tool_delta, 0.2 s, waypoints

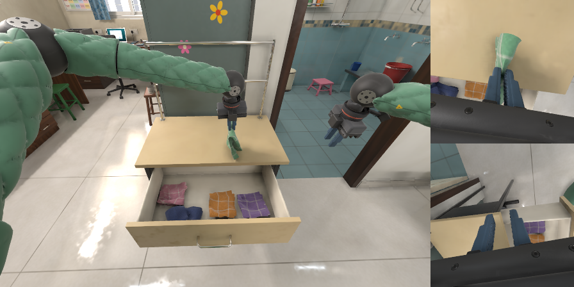R 417 394 496, -1 98 20, 3 20 -98, 25. L 70 425 627, 7 98 20, 100 -7 1, 7. Base. Head 0 39. Camera 1366, 0 64 77, 100 0 0

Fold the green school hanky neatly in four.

R500500501 L486490492498500501499 B500500500
